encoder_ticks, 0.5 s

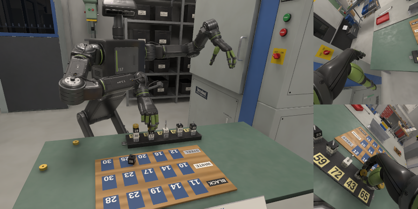R joints 68 37 -86 125 34 -101 101, 432 -122 84, 1 0 -100, 95 -33 1, 19, tips 14 29 124, 23 63 125, 6 63 125, -10 42 56, -22 41 51. L joints 93 64 -62 103 76 -90 35, 502 330 335, 0 0 -100, -100 0 0, 96, tips 15 12 123, 21 -106 124, 4 -106 125, -13 -107 122, -28 -104 102. Torso joints 351. Base. Camera 994 -674 480, -65 68 -34, 71 70 3
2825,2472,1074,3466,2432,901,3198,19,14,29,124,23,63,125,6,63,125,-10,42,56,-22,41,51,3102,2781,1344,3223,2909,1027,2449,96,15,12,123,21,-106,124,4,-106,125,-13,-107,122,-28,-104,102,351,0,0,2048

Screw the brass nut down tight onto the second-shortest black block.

2853,2586,1044,3490,2456,1177,2903,35,16,21,124,23,71,125,6,72,125,-10,40,63,-22,39,56,3101,2783,1344,3225,2909,1029,2450,96,15,12,123,21,-106,124,4,-106,125,-13,-107,122,-28,-104,102,352,0,0,2048
